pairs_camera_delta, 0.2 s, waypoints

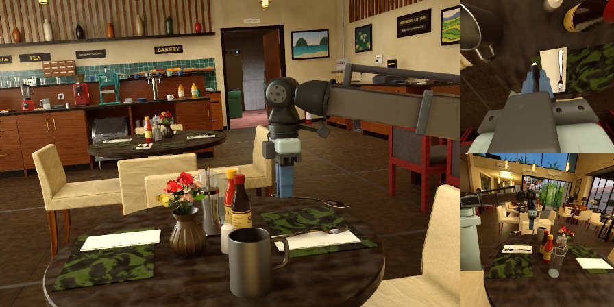R 123 84 948, 4 98 18, -15 -17 97, 13. Camera 415, -7 -98 -18

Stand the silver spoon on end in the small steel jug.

position x=-45 y=-77 z=-66 rotation rx=-3.6 ry=-3.5 rz=+24.2 grip=-13
